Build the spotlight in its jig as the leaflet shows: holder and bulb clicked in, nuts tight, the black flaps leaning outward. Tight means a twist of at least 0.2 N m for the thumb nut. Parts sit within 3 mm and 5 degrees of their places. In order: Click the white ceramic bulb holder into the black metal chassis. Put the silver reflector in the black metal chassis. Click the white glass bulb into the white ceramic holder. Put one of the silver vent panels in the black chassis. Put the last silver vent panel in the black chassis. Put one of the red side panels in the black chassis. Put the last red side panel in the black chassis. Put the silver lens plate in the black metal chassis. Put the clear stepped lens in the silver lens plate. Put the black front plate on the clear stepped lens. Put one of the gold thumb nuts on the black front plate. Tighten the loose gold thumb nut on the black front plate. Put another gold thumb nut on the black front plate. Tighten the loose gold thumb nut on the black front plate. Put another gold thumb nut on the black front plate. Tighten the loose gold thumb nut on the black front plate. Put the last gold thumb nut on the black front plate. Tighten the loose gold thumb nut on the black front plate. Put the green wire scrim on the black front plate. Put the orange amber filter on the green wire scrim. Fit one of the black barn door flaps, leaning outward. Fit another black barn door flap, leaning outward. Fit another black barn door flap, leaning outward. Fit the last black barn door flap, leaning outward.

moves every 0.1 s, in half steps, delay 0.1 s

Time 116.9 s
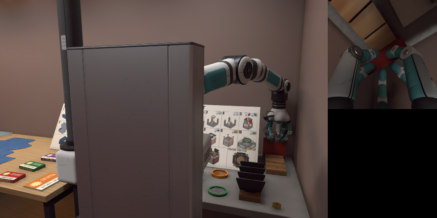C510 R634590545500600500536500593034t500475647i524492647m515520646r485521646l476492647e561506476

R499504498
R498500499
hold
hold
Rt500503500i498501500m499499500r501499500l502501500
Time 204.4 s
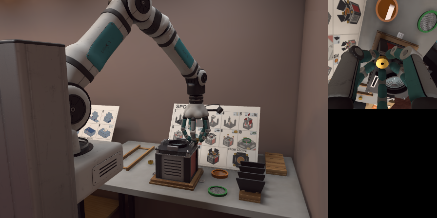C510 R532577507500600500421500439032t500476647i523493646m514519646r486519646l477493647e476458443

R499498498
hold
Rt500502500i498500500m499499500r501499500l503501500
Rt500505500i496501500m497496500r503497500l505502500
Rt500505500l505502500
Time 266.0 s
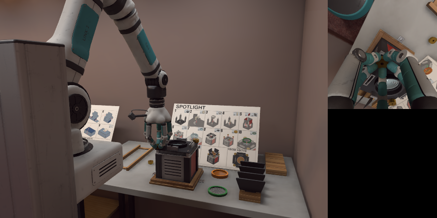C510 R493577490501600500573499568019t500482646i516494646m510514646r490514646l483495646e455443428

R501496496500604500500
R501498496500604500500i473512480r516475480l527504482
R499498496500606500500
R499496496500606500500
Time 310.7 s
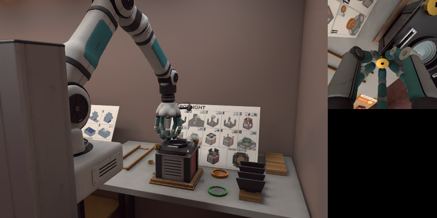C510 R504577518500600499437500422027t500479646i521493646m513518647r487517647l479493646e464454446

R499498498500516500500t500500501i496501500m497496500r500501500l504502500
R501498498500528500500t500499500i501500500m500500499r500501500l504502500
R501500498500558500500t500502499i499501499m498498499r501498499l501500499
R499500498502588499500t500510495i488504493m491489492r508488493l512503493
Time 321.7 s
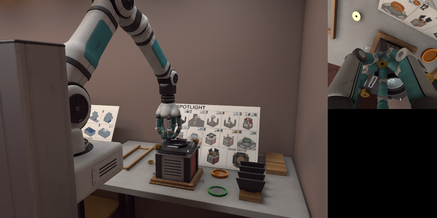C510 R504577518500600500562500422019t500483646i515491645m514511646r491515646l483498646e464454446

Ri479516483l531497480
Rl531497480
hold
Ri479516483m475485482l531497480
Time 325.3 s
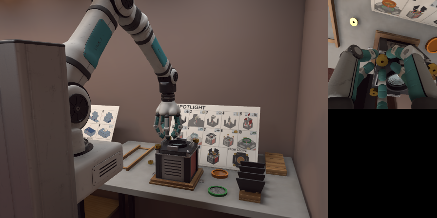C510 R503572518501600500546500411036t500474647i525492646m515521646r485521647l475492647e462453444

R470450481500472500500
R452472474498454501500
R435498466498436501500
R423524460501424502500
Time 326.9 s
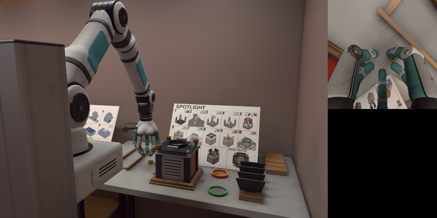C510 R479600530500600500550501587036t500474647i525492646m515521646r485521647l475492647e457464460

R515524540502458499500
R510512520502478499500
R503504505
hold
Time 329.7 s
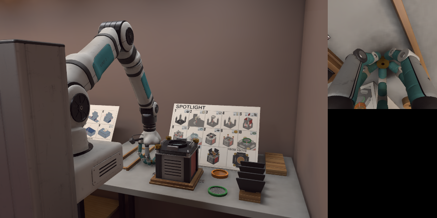C510 R482612538500600500526500597023t500481647i519494647m512517647r489516647l482495648e460477469

Rt500511493i485505491m491488491r509487490l515505490
Rr510487491
hold
Rt500510495m493489493r508489493
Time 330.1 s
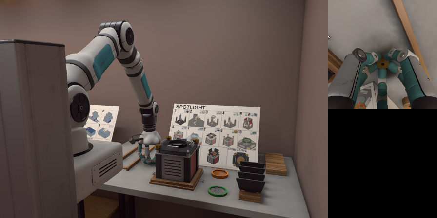C510 R482613538500600500526500597020t500482646i518494646m511516646r490514646l483495646e460477469

hold
Rl514503492
hold
R501494498
R501472498
R500446494500498500500
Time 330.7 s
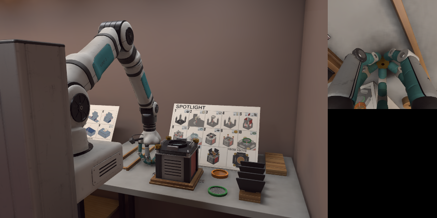C510 R482612538500600500526500597020t500482646i518494646m511516646r490514646l483495646e460477469

R498416484500490500500
R494400469500480500500
R488396447500466500500i485505491m492488492r508488492l515504491
R485404427498452501500t500512494i483506490m491486491r510486491l517505490
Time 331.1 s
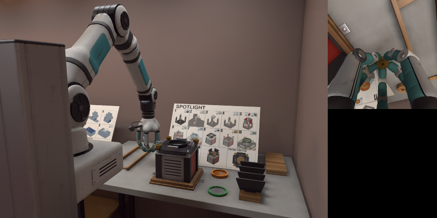C510 R481594533501600501516499599020t500482646i518494646m511516646r490514646l484495646e458466462

R482420408498438501500t500513493i482507488m490485489r511484489l519506488
R478436394498428501500t500514493i481507488m489484489l520506488
R480450387498420501500
R488458385498416501500l520505487
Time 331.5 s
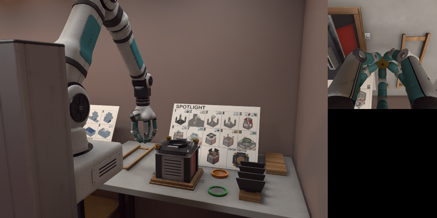C510 R476577511500600501461499592020t500483646i517494646m510515645r490514646l483495646e451446438

R507462393498412501500
R527462406498410501500
R548462423498414501500
R564464437498416501500
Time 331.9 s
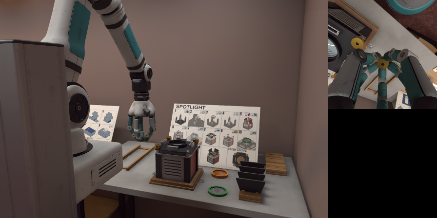C510 R479570492500600501418499557020t500483646i517494646m510515645r490514646l484495646e448440424

R582464451498418499500
R598466464498422499500
R607470474498422499500
R614478478500422500500
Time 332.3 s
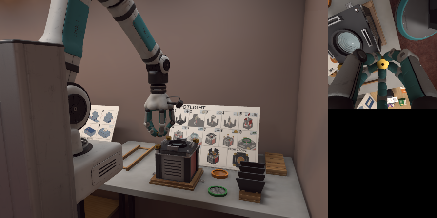C510 R497563483500600500400500501020t500483646i517494646m510515645r490514646l484495646e450438417

R609494481500428500500
R592514482499438498500
R565532487499454498500
R535542493499474498500
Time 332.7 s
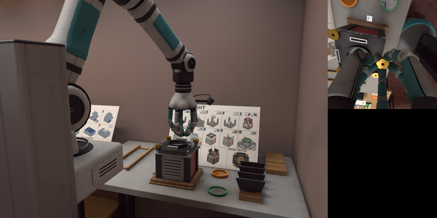C510 R519564479499600500413499451020t500483646i517494646m510515645r490514646l484495646e461442421

R514536496499490498500
R503518497
R499504498t500510495i487505493m494489494r508489493l515502492
hold
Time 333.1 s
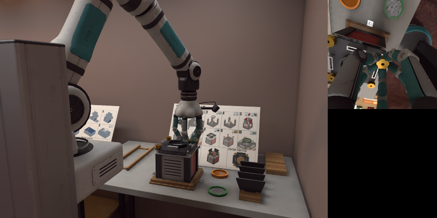C510 R521569479499600500415499447020t500483646i517494646m510515645r490514646l484495646e464444424

hold
hold
R500508500
R500518500
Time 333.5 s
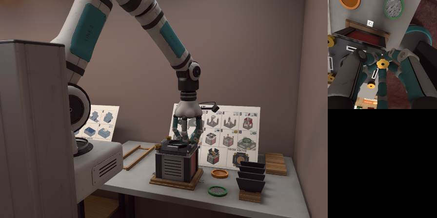C510 R521570479500600500415500447020t500482646i518494646m511516646r490514646l484494646e464444424

R500522500
R499520498i486505492l514504492
R498514499
R499510498
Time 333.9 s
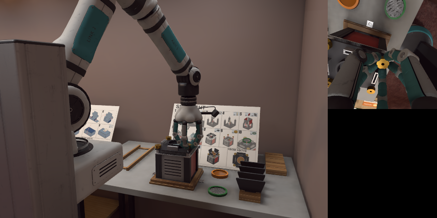C510 R521574479500600500415499447020t500482646i518494646m511516646r490514646l484495646e466445426

R499506498
R499504498
R499504498
R499504498
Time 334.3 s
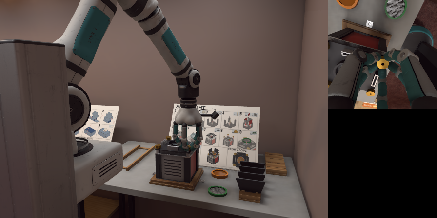C510 R521576479500600500415499447020t500482646i518494646m511516646r490514646l484495646e467446427

hold
Rt499511494i484506491m492486492r508487492l516504491
Rt499510495i486505492m493488493r507488493l514504492
hold
R499500498500502500500t499512493i484506490m492486491r509486491l517504490
R499500498500516500500t499514492i481507488m490484489r511484489l519505488
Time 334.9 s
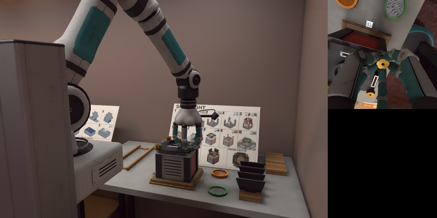C510 R521577479500600500415500447020t500483646i518494646m511516646r490514646l484495646e467446427

R499498498500536500500m490483489l520505488
R499498498500566500500r511483489
R499498498502594499500i481508488
R499498498502606499500t499516491i478509486m487482487r512481487l522506486
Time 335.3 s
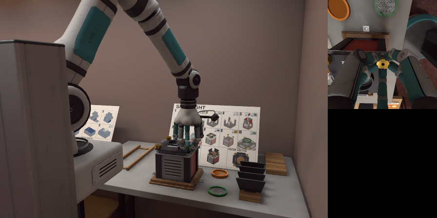C510 R521577479500600500402500480020t500483646i518494646m511515646r490515646l484495646e467446427

R499498498500608500500t499518489i476510483m486480484r513479484l525507483
R499498498500608500500t499520488i473511481m484478482r515477482l527507481
R498498499500606500500
R498498499500606500500
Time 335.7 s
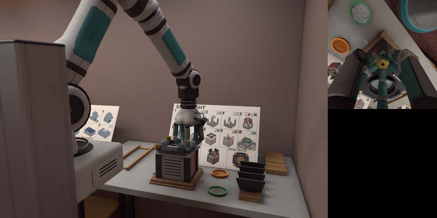C510 R521577479500600500417500556019t500483646i517494646m511515645r490514646l484495646e467446427

R498498501500604500500i474511481m485478483
R498498501502604499500
R498498501502604499500
R498498501500604500500
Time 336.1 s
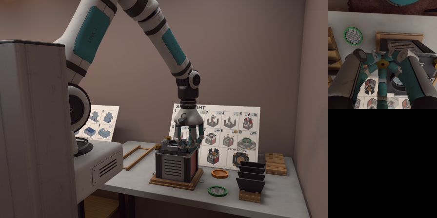C510 R521577479500600500480500598019t500483646i517494646m510515645r490514646l484495646e467446427

R498498501500604500500
R498498501502604499500
R498498501502604499500
R498498501502604499500
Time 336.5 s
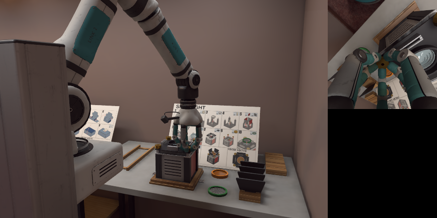C510 R521577479500600500554500584019t500483646i517494646m510515645r490514646l484496646e467446427

R499498502502604499500
R501496502502604499500
R501496502502604499500
R501496502502604499500t499520487m487478483l528506481
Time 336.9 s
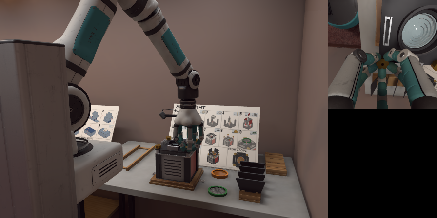C510 R521577479500600500599500514019t500483646i517494646m510515645r489514646l484496646e467446427

R501496502502604499500
R501496502502606499500
R501496502502606499500
R501496502500604500500
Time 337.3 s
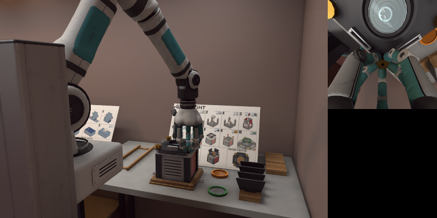C510 R521577479500600500586500449019t500483646i517494646m510515645r490514646l484495646e467446427

R502496501500604500500
R502496501501604498500
R502496499501606498500
R502496499502608499500
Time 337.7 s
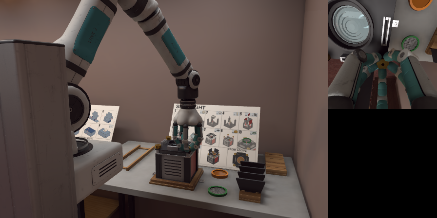C510 R521577479500600499516499401019t500483646i517494646m510515645r490514646l484494646e467446427

R502496499500608500500
R502496499500608500500t499519488m486477483r515476481l527509481
R502496499500586500500
R501496498501542498500
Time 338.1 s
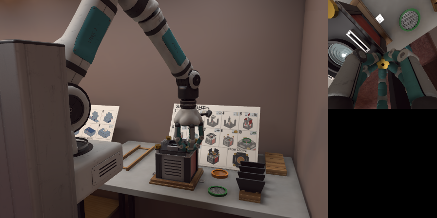C510 R521577479499600500445499416019t500483646i517494646m511515646r490514646l484494646e467446427

hold
R499496498500500500500
hold
hold
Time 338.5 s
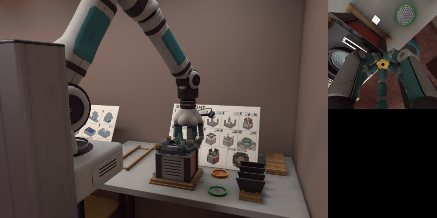C510 R521577479500600500441499419019t500483646i517494646m511515646r490514646l484495646e467446427

Rt500510495i486506492m493488493r508487492l515505492
Rt500499500i499500500m500499500r500499500l501500500
R501496498500498500500i501500500m500501500r500501500l500499500
R501498498500494500500l500499499
R500498500500484500500t500500499i500500499m500500499r500500499l500500499
R499498498500472500500t500499499i501500499m501500499r500500499l500500499
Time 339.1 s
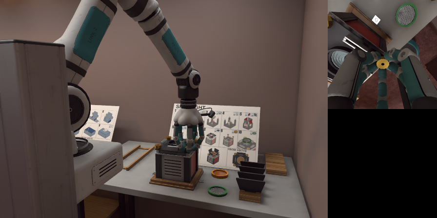C510 R521577479500600500443499418023t500481646i519494646m511517646r489516647l482494647e467446427

R499498498500442500500t500497499i503499499m502501499r499502499l498499499
R499498498500412500500t500497500i503499500m503501499r499502499
R499498498500398500500i501499501m502501500l498499500
R499498496500396500500m500501500
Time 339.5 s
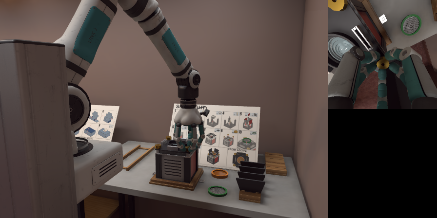C510 R521577479500600499481499402028t500479645i521493645m513518645r487518646l481494646e467446427

R499498496500394500500i499500500m499499500
R499498498500394500500l499500500
R499498498500396500500t500499501i501500500m500500501r499501501l498500501
R499498498500396500500
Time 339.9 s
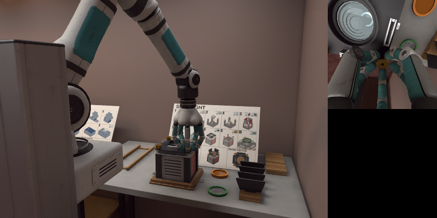C510 R521576479500600499563499422028t500478646i521493646m513518645r487518645l479493646e467446427

R499498498500394500500t500499501m501501501
R501498498500394500500t500499500
R501498498501394502500i501500500
R499498498501396502500
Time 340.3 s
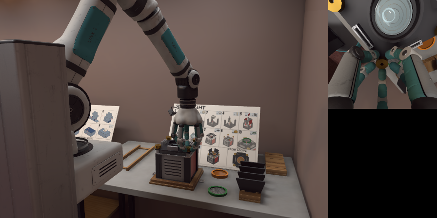C510 R521576479501600500598499479031t500477647i522493646m514519646r486519646l478493647e466445427

R499498498500396500500
R499498498500394500500
R499498498500394500500
R499500496500396500500
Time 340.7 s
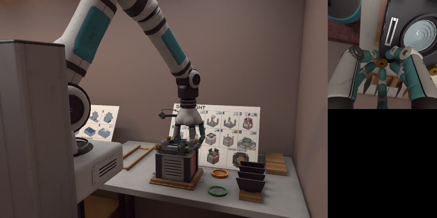C510 R521576479500600500584500554031t500476646i523493646m514519646r486519646l478493647e467446427

R499498496500396500500
R499498498500394500500
R499498498500394500500
R499498498500394500500
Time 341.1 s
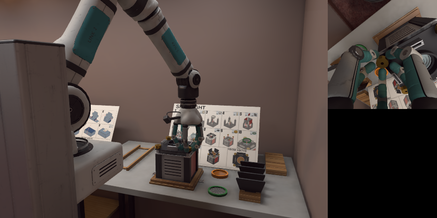C510 R521576479500600500513500599031t500476646i523493646m514519646r486519646l478493647e467446427

R499498498500396500500
R499498498500396500500
R499498498500394500500
R499498498500394500500
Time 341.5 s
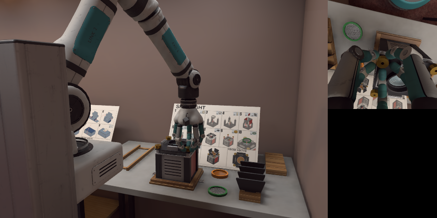C510 R521576479500600500448500585031t500476646i523493646m514519646r486519646l478493647e467446427

R499498496500396500500
R499498496500396500500
R499498498500394500500
R499498498500394500500
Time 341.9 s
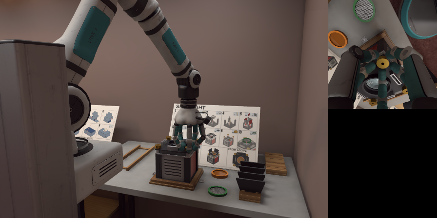C510 R521576479499600500401500515031t500476646i523493646m514519646r486519646l478493647e467446427

R499498498500394500500
R499498496502406499500
R499498498502442499500
R499498498
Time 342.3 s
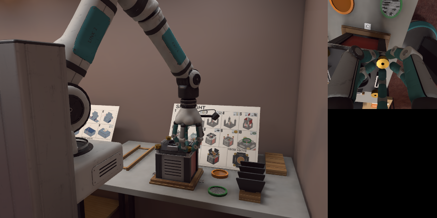C510 R521576479500600500415500447031t500476646i523493646m514519646r486519646l478493647e467445426

hold
hold
Rt500502500i499501500m499498500r501499500l502500500
R499498498500502500500t500505500i496501500m497496500r503496500l505501500
R499498498500504500500
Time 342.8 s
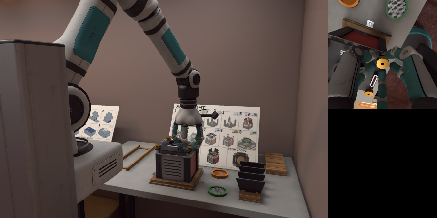C510 R521576479500600500417500444031t500477646i523493646m514519647r486519646l478493647e467446426

R499498498500506500500t500505500i496501500m497496500r503496500l505502500
R499498498500514500500t500505500i496502500m500500499r500499500l505502500
R499498498500528500500t500499500i496502500m500500499l500500499
R499500498500558500500t500504498i495502498m495494497r504495497l507502497
